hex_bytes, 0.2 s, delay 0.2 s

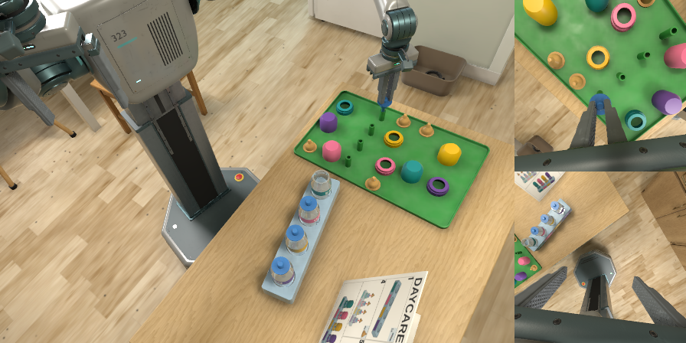R -378 453 476, 0 100 0, -99 0 -17, 128. L 270 893 845, 0 100 0, -95 0 -30, 16. Base. Camera 998, -12 82 56, 99 14 0

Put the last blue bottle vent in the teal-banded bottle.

7FC8037FF8008008000008708BA610800800800E7B800800800
